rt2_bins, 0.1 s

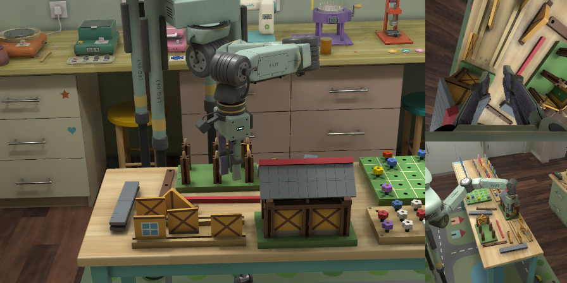R 761 -155 146, -1 0 -100, -100 -6 1, 28. Base. Camera 2012 -675 831, -85 32 -41, 37 93 -3

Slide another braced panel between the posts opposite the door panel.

0 136 123 127 129 128 114 195 128 128 128
